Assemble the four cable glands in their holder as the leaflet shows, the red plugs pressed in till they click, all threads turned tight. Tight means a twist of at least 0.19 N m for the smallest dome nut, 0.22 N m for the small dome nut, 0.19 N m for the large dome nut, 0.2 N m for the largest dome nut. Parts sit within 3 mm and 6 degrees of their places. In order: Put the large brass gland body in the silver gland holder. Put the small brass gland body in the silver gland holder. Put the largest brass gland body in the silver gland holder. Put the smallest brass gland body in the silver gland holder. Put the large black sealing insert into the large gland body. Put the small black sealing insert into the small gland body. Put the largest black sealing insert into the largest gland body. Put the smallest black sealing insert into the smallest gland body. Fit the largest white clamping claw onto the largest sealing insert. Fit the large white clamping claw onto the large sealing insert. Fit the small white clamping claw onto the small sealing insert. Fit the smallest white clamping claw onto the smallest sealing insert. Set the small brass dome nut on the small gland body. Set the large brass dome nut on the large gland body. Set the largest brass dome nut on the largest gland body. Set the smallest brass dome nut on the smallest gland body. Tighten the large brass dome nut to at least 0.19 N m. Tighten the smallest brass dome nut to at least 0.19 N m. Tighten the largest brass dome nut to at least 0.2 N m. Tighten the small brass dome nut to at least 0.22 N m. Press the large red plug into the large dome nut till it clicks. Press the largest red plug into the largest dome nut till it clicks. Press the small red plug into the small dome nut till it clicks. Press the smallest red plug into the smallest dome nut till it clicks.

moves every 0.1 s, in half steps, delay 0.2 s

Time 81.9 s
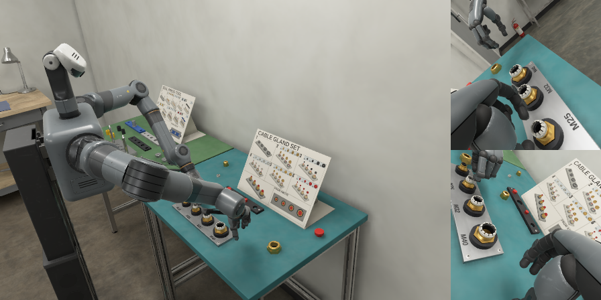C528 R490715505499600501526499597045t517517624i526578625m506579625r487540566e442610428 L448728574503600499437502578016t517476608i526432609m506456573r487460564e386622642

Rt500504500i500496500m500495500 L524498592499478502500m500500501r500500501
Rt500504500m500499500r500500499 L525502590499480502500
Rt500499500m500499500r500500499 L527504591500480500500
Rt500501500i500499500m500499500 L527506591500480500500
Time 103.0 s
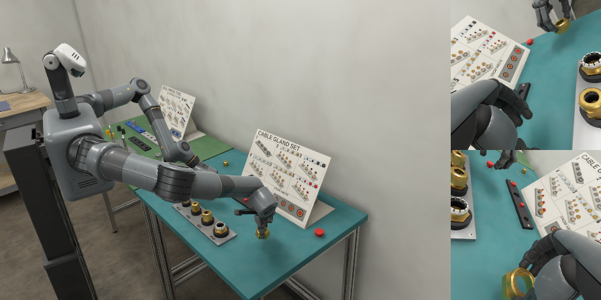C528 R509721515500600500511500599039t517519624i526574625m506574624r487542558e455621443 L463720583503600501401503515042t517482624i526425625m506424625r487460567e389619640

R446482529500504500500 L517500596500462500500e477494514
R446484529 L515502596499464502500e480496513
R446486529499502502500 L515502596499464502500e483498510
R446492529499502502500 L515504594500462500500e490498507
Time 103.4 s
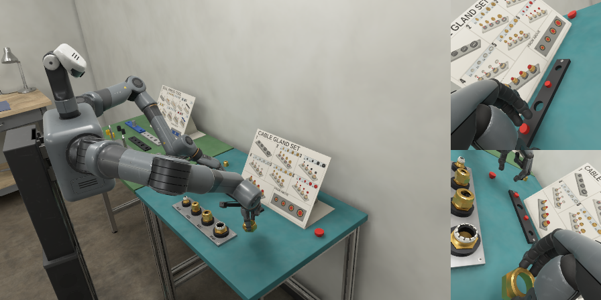C528 R498717521500600500513500599039t517519624i526574625m506574624r486543557e453615441 L467721604502600501401502487042t517482624i526425625m506424625r487460567e384618644

R446492529500504500500 L515504594500462500500
R444496528 L515506594500462500500
R442496529502502501500 L515506596500462500500
R442502529 L513506593499464502500e507504498
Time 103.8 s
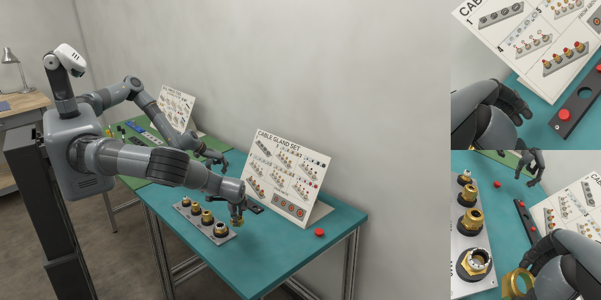C528 R488716526500600500515500599039t517519624i526574625m506574624r486543557e453611441 L470721622502600501407502463042t517482624i526425625m506424625r487460567e382618644

R446502529500504500500e495522488 L515506594499464502500e512502493
R456504523e492536485 L515508594500462500500e515510492
R467506520e492538485 L515508594502462501500e515514490
R481506509e496520493 L515508594502464501500e520516487
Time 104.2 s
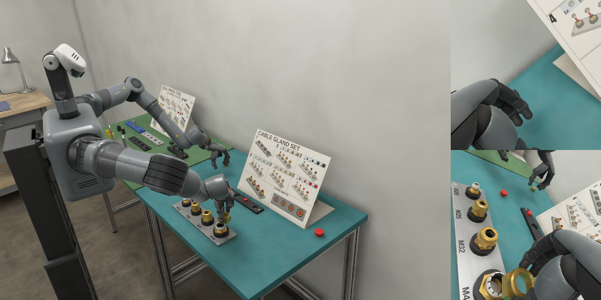C528 R476716532500600500517501599039t517519624i526574625m506574624r486543557e452615439 L473723643501600500421501438042t517482624i526425625m506424625r487460567e383619644

R493500504502500499500e498504499 L513510593500464500500e523522486
L512512584500462500500e526524480
L511510574502464501500e529532479
L509508557502470501500e525526478
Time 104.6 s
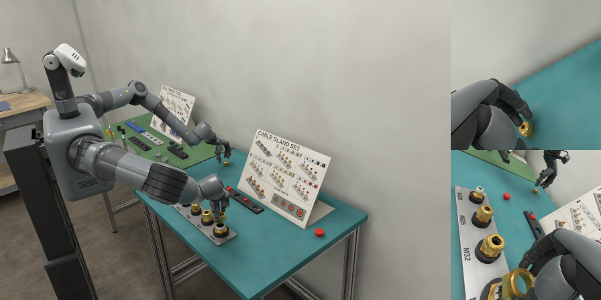C528 R472717534500600500517500599039t517519624i526574625m506574624r486543557e451620437 L476725663500600500442500419042t517482624i526425625m506424625r487460567e387623641

L506506537502476501500e522526481
L503502519502486501500e511516489
Le505504495
hold
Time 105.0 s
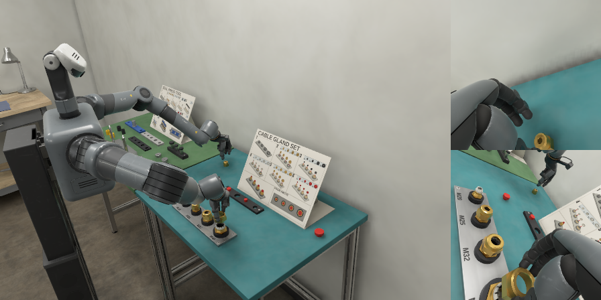C528 R472717534500600501517499599039t517519624i526574625m506574624r486543557e451620437 L478727674500600500461500408042t517482624i526425625m506424625r487460567e392629637

hold
R498512499501500498500 L500520500t500497500i500502500m500503500
R499526498501500496500 L500540500t500498500i500501500m500501500
R499528496501500496500 L500544500499500502500t501493499i500503500m500503499r500500499
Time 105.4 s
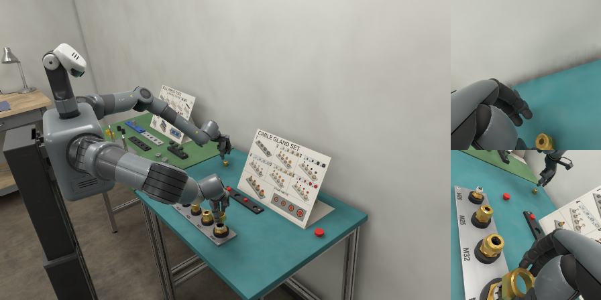C528 R472718534501600501517499599039t517519624i526574625m506574624r486543557e451621437 L478728675500600501461501408040t517482624i526425625m506425625r487460567e393630636

R499522496501500496500 L500532500t500497500i500503500m500503500r500500501
R498518499 L501524498t500495500m500503500r500500499
R498518499 L498518499t500500501m500501500r500500501
R500516500 Lt500498500i500502500m500502500r500500499
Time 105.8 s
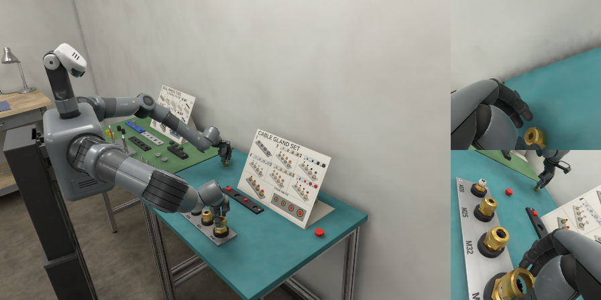C528 R472723533503600501517498599039t517519624i526574625m506574624r486543557e450625436 L478736675499600501461500408033t517477623i526428625m506428624r487460567e394636633

R500514500 L499504502t500501500i500501500m500501500r500500501
R500512500 L500502500
R498510499 Li500499500
R498504499 Lt500501500
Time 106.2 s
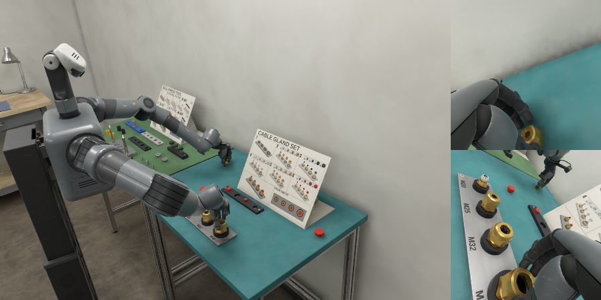C528 R472726533503600501517498599039t517519624i526574625m506574624r486543557e450628437 L478737675499600501461500408030t517476624i526430624m506430624r487460567e395638632

hold
hold
R500504500t501508499i500496500m500496499 Lt500495500i500504500m500505500
Rt500501500i500500501m500500501
Rt500499500i500501500m500501500 Lt500495500i500504500m500505500
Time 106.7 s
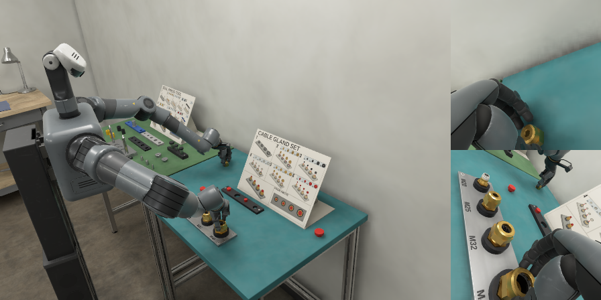C528 R472727533503600501517498599039t517519624i526574625m506574624r486543557e450629437 L478737675499600501461500408031t517477624i526429625m506430624r487460567e395638632

Rt500499500i500502500m500502500 Lt500496500i500504500m500505500
Rt500498500m500502500 Lt500499500i500504500m500505500
Rt500498500i500503500m500503500 Li500501500m500501500
Rt500496500i500504500m500504500 Lt501492498i500502499m500502499r500500498
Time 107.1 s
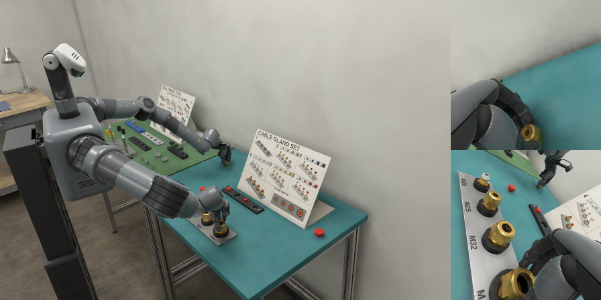C528 R472727533503600502517498599044t516517624i526577625m506576625r486543557e450630437 L478737675499600501461500408021t517473624i525435625m506436625r487460567e395638632

Rt500497500 Lt501486496i500504498m500504497r500500497
Ri500501500m500501500r500499502 Lt501483495i500506498m500506497r500500497
Rr500499505 Lt501485496m500507497r500500497
R500490500500496500500r500499505 L500498500i499508498m500508497r500500497
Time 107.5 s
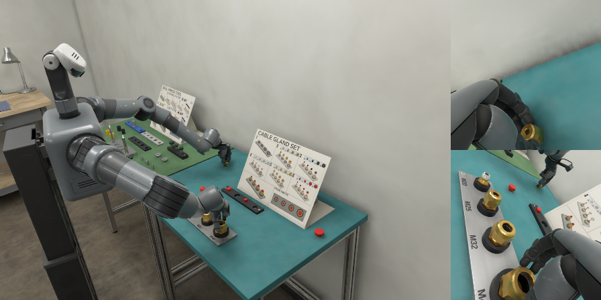C528 R472728533503600501517498599050t516513624i527580625m506580625r486543558e450630437 L478737675499600501461500408019t517470623i525434624m506435624r487460564e395638632

R500476500500490500500r500499505 L500490500r500500497
R497466503500484500500t500501500r500499504 L499478498r500500497
R493464510499478502500r500499504 L496464493
R486468519499476502500 L488456478500502500500r500499497e484450529
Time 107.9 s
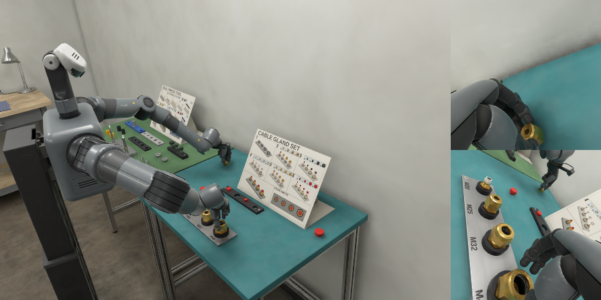C528 R472724533503600502512498599050t516513624i527580625m506580625r487541563e451626437 L478736674499600501461500408019t516470623i525434624m506436624r487460561e395638632

R482474526498474501500 L477456456500504500500e479438531
R475482530498474501500 L468458437
R474484532499474502500 L461462423500502500500t502486496r500499498
R472490534499474502500 L457468415499504502500
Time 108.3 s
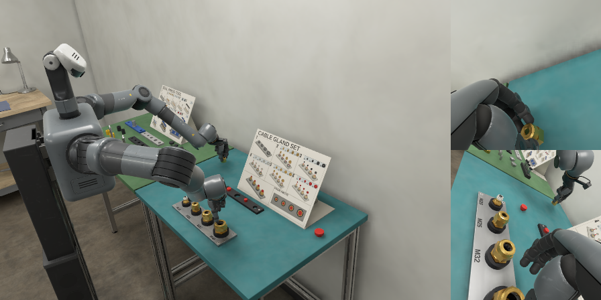C528 R468718539502600502490499600050t516514624i527580625m506580625r487540567e458611449 L473726666499600501459501409019t516470623i525434624m506436624r487459558e389624640

R478492533498474499500e520410643 L455474410e477464516
R480494534498474501500e507424637 L455478410498504501500e484470514
R483494532498476501500e500462589 L455484410e487478509
R473500528498476501500e501492556 L454486406500502500500e491484504
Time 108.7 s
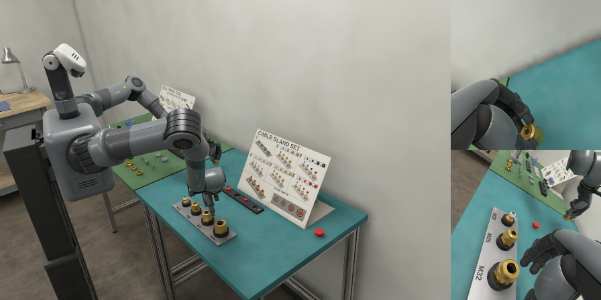C528 R463716546501600501471499596050t516514624i527580625m506580625r487540567e462594474 L463720647499600501457501410019t517470623i525434624m506436624r486458556e383616644

R476504526499480502500e502502544 L452486404500502500500e496488501
R483504522501480502500e504510524 L460488420499504502500
R492502512502476501500e506518502 L475494449
R499502502500474500500e505518497 L484500468
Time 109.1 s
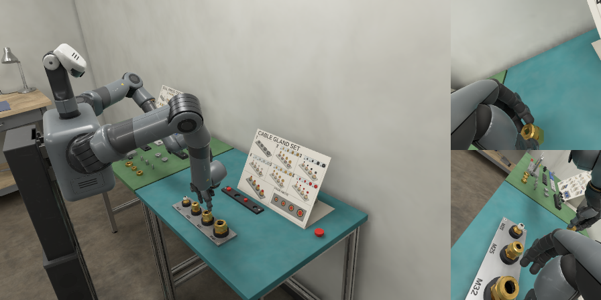C528 R458716552500600501456499590050t516514624i527580625m506580625r487540567e462594484 L454717628500600501455501411019t517470623i525434624m506436624r486458556e382613644

R501502498500472500500e504514509 L487500473
R501500498500470500500e502508515 L487498473
R498500499500470500500e501508517 L485496471
R498500499500470500500 L485496471
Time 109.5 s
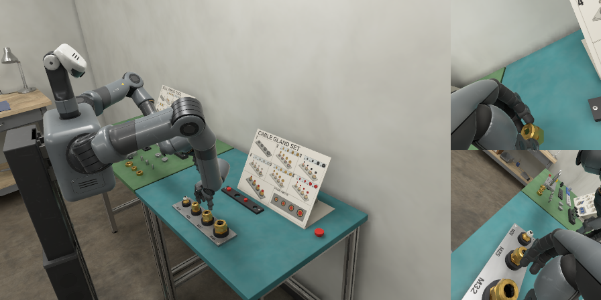C528 R458717552500600501438499578050t516514624i527580625m506580625r487540567e463597485 L450717621499600501455500411019t517470623i525434624m506436624r486458556e383614644

R499500502500450500500e502514532 L476498454500502500500
R499498502500422500500e504532537 L464498430500504500500
R500500500498404499500e506550539 L456500413499504502500
R501502498498400499500e505558535 L453500408
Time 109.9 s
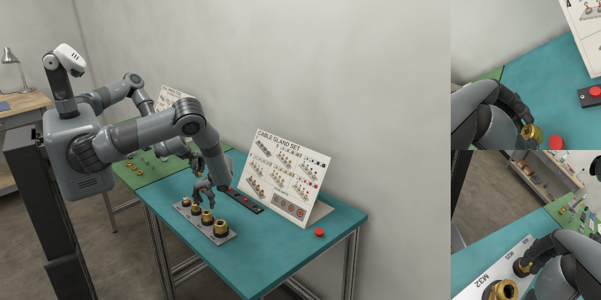C528 R458717552500600501417499555050t516514624i527580625m506580625r487540567e463598489 L446716613499600501454501411019t517470623i525434624m506436624r486458556e384614643

R501502498498400499500e502562536 L457502415500502500500
R500500500498398499500e499560533 L461504425500504500500
R502498501498400499500 L469506441
R501498502498402499500 L478506459
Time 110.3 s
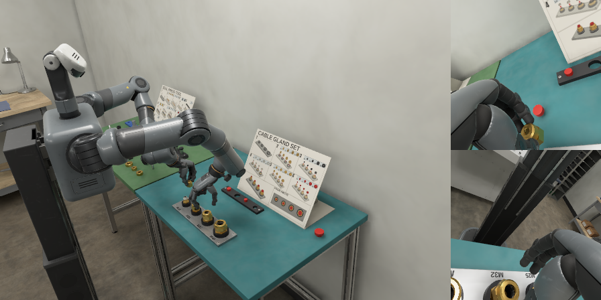C528 R458717552500600501401500483050t516514624i527580625m506580625r487540567e464610497 L437716594499600501452501412019t517470623i525434624m506436624r486458556e390618640

R499498504500430500500 L488504478t503487496r500499500
R497500503500470500500
hold
Lt501490498i499506499m500507498
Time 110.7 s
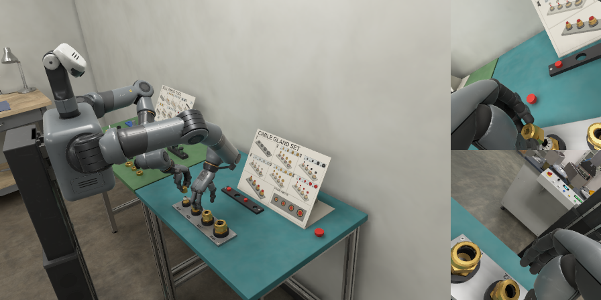C528 R458717552500600501427500431050t516514624i527580625m506580625r487540567e462613507 L433717587499600501451501413019t517470623i525434624m506436624r486457556e394622636

L501498498t501491498i500505499m500506498
hold
hold
R498500501 Lt500491498
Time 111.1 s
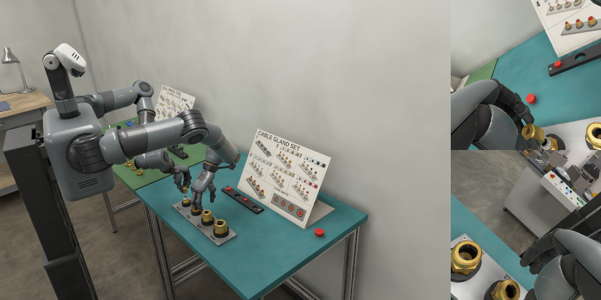C528 R458717552500600501428500431050t516514624i527580625m506580625r487540567e461613507 L433717586499600501451500413019t518471623i525434625m506436625r486457556e394622636

R498500501
hold
hold
hold
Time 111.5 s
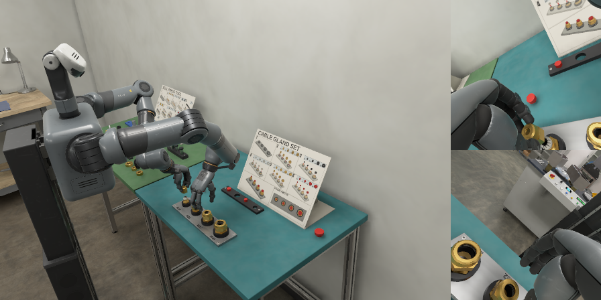C528 R458717552500600501428500431050t516514624i527580625m506580625r487540567e461613508 L433717587499600501451500413019t517471623i525434625m506436625r486457556e394622636

R498520499t500503500i500497500m500497500 L498514499
R499542498t501504500m500498500 L498528499e498528499
R499544498499500502500t500502500m500498500 L500530500e493536502
R501536498t500504499i500497499m500498499 L499524502e491534502
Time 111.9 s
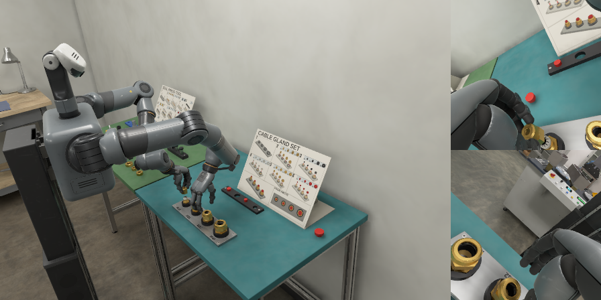C528 R458721552500600501428500431045t517516624i526578625m506578625r487540567e461617508 L432720586499600501451500413019t517471623i525434625m506436625r486457556e394624636

R500524500t500500499i500499500m500499500 L498520499
R500516500t500499500 L498518499
Ri500501500 L500516500
L500514500
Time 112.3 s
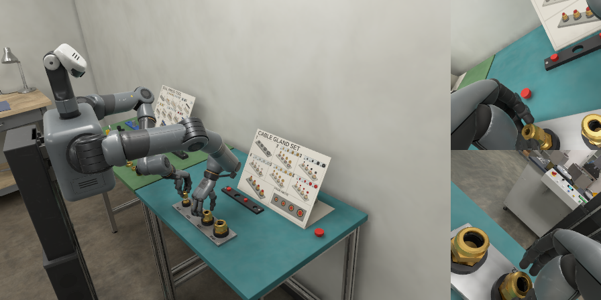C528 R458727552499600501428499431042t517518623i526576625m506577624r487540567e461621509 L432725587499600501451500413019t517471623i525434625m506436625r486457556e393629636

L500512500
L500512500
hold
hold
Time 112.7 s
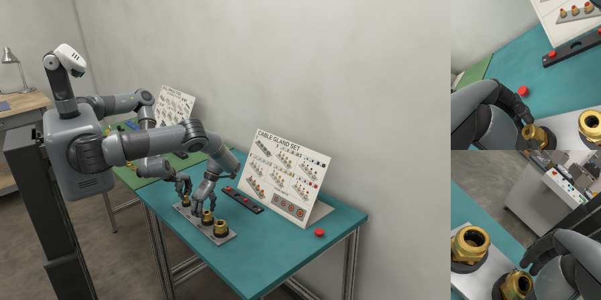C528 R458727552499600501428500431044t517516623i526577625m506577625r487540567e461622510 L432728587499600501451500413019t517471623i525434625m506436625r486457556e393632635

Lt500488497i500506498m500506497
hold
hold
Li500505499
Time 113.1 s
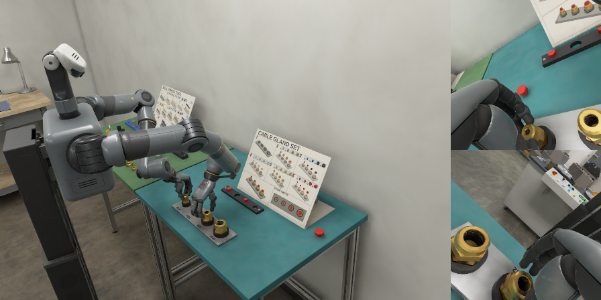C528 R458727552499600501428500431044t517516623i526577625m506577625r487540567e461622510 L432728587499600501451500413019t517471623i525435624m506436624r486457556e393632635

R501500498 Lt501488497
hold
hold
hold
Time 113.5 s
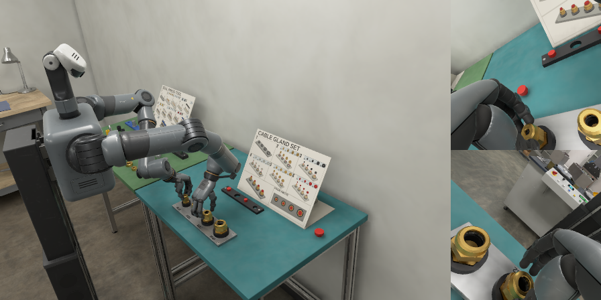C528 R458727552499600501428500431044t517516623i526577625m506577625r487540567e461622510 L432728587499600501451500413019t517471623i525435624m506436624r486457556e393632635

Rt500505500i500495500m500495500 L500502500500544500500e473494523
L502502501500588500500
R498500501498502499500t500505500i500495500m500495500 L500504500498602499500e444468543
R498500501498506499500t500499500i500495500m500495500 L500504500498606499500t502486496i500507498m500507497e426474548
R500500500500518500500t500499500i500496500m500495500 L500504500498604499500e438466537
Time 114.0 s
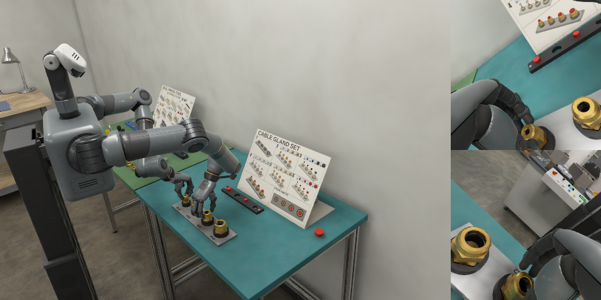C528 R458727552499600501428500431036t517520624i526572625m506572625r487540567e461622510 L433728587499600501420500440019t517471623i525435624m506437624r486457556e386627642

R502500501502536501500i500495500m500495500 L501504498500606500500
R502502499500564500500t500502500i500499500m500499500 L501502498500606500500t501486496e468458516
R502504499500586500500t501508499i500498499m500498499r500500499 L501502498498606499500
R502504501502596501500t501515498i500495499m500495498r500500497 L499504498498604501500
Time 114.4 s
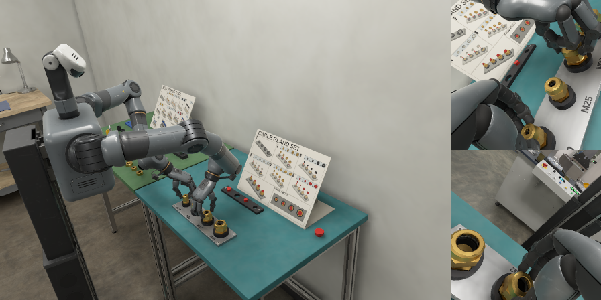C528 R457727552499600500419500442033t517519624i525569625m506568625r487540567e462622507 L433729587500600501400500503019t517471623i525435624m506437624r486457556e377621647

R500504500502600501500t502517496i499493498m500493497 L498504499499604502500
R500504500500600500500r500500497 L498504499499606502500
R500504500500598500500t502516496i499491498m500491497r500500497 L498504499499606502500
R502504501502598501500r500500497 L498504499499604502500
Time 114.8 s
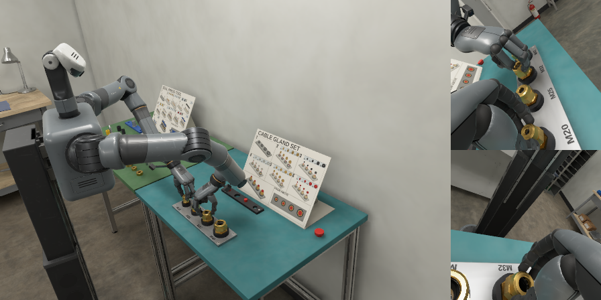C528 R457727552500600500400500508031t517521624i525569624m506568624r487540564e465623491 L433729586500600501431499573018t517471623i525435624m506437624r486457556e373619649

R502504499502600499500r500500497 L498504499499604502500
R502504501501600498500 L498504501499606502500
R502504501500600500500t501516497r500501497 L498504501499606502500
R502504499500598500500 L500504500499604502500
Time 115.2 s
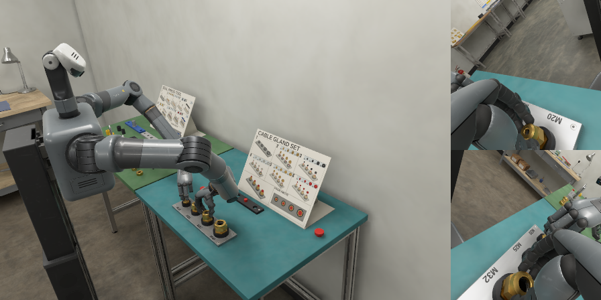C528 R457727552499600500439500580030t517522623i525568624m506568624r487541560e465620470 L432729586500600501513499599018t517471623i525435624m506437624r486457556e385625643

R501504498501598498500 L500504500501604502500
R501504498499600498500r500501499 L500504500502604501500
R501504498499600498500 L499504502502598501500
R501504498499598498500 L500504500501562502500
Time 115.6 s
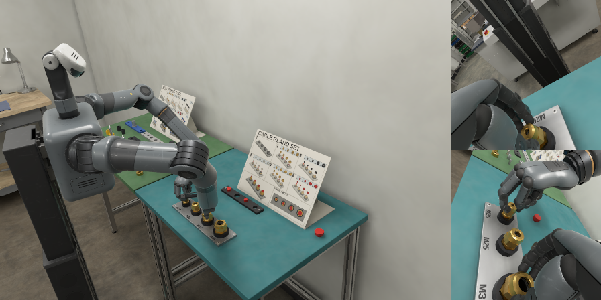C528 R458727553499600500500500600030t517521623i525568624m506568624r487541558e464619464 L433729586500600500573500569018t517471623i525435624m506437624r486457556e396626634

R501504496498600499500 L500504500501524502500
R501504498498598499500e502552530
R501506498498598499500e501556548
R499506498498600499500 L499504502500500500500
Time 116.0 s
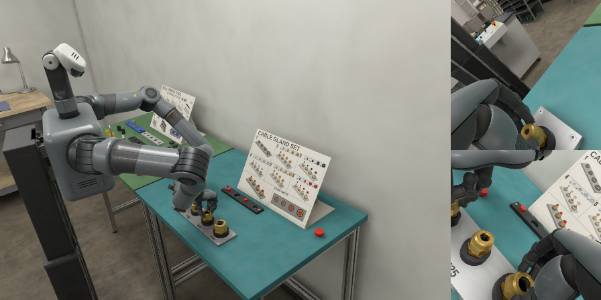C528 R458727553499600501569500573030t517522623i525568624m506568624r487542557e464625465 L433729586499600500596501529018t517471623i525435624m506437624r486457556e403626626

R499504498496594499500e494558557
R497504497496556499500
R496504499498520499500
L500504500
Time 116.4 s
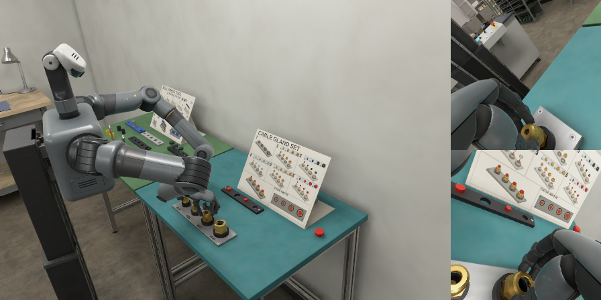C528 R458728552499600501600501508030t517521624i525568624m506568624r487542557e464637475 L433729587499600500596501528018t517471623i525435624m506437624r486457556e403626626

hold
Rt501512498i500494499m500494499 Lt500489497i500505499m500505499
R496502499t500504500i500498500m500498500 L499500502t500496499i500502499m500502499
R496498499t500499500i500501500m500501500 L501498502t500501500i500499500m500499500
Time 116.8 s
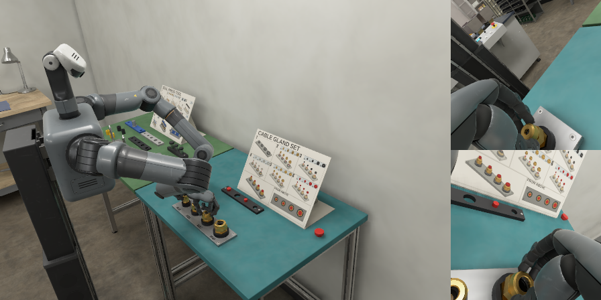C528 R458728552499600501600501499030t517522624i525568624m506568624r487542557e463639476 L433729586499600500596501528018t517471623i525435624m506437624r486457556e403626626

R496498499498484499500t500499500i500501500 L502498501500486500500t500501500i500499500m500499500
R498500499498464499500t500498500i500501500m500501500 L502498501500466500500t500502500i500498500m500498500
R498500499499434502500t500498500i500502500m500502500e505458466 L498498499500436500500t500502500i500498500m500497500
R498500499502410501500t500496500i500503500m500504500 L498500499501410498500
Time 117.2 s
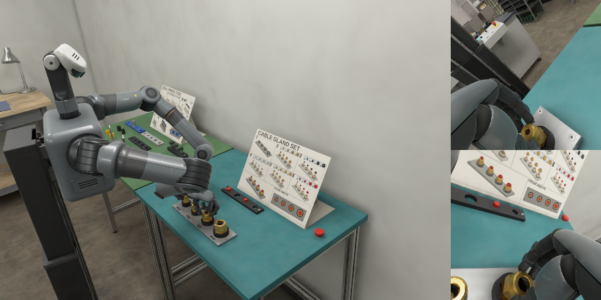C528 R458727552500600500600500503033t517520624i526570625m506569625r487542557e463638476 L433728587499600500595501532022t517472623i525433624m506436624r486457556e403626627

R498498501502400501500e500440448 L498500501501400498500i500500499e438494557
R498498501500396500500t500499500i500503500m500503500r500499503 L498500501500398500500t500501500i500501500m500499500r500501502
R500498500500396500500t500501500m500502500r500499504 L498498501498396499500i500500501m500499500r500501505
R501500498501396502500r500499505e496460476 L498500499498396499500t500501500i500499501m500499501r500501505
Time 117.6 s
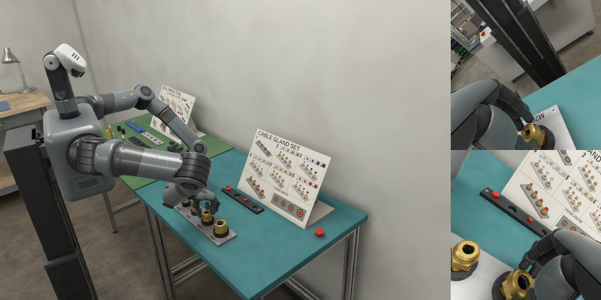C528 R458727552500600500575500566041t517516624i526574625m506573625r487542557e464625465 L433728587500600501552499585025t517474623i525432624m506433624r486457556e389625639

R501500498501396502500m500501500r500499505 L498500499500398500500t500501500m500499501r500501505
R501500498499396502500t500501500r500499505 L499500498501398498500r500501505
R501500498499398502500 L501498498499398498500m500499500r500501504
R502500501499398502500r500500502 L499498498499398498500r500501503
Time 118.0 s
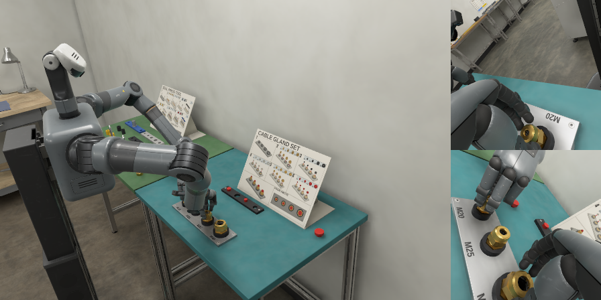C528 R458727552500600500516500599041t517517624i526575625m506575625r487541563e464620462 L432729587499600501487498599027t517475623i525431625m506431625r487458562e378624646

R502500501499398502500 L499498496499398498500
R502498501499398502500 L502498499499398498500e516480494
R502498501502396501500 L502500501501398498500e504520499
R501498502500398500500 L498502501502400501500e498552499
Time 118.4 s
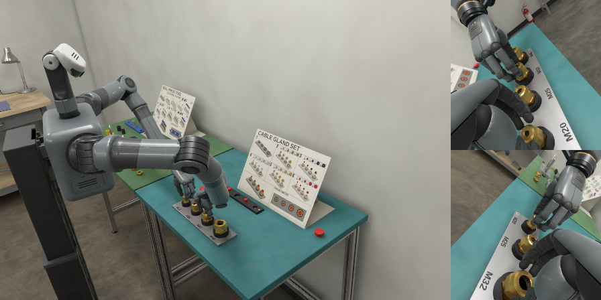C528 R458727552500600500444500583041t517518624i526575625m506575625r487540566e465619471 L432728586499600500422499563028t517475623i526431625m506431625r487460566e374617648

R499500504498396499500 L494502500502398501500
R501500504498396499500 L496500501502396501500e532558482
R501500502498396501500 L499500498502396501500
R501498502500396500500 L501500496502398501500e546568463
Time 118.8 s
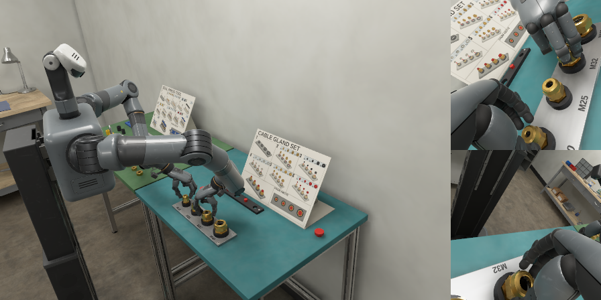C528 R458727552500600501401500510041t517518624i526575625m506575625r487540566e465622493 L432728587499600500402499481028t517476623i526431625m506430625r487460566e377628646

R499500502500396500500 L499500496502398501500
R499500502498404499500 L499500496504406501500e535566458
R499498504498440499500 L499500498504442501500
L499498498502480501500
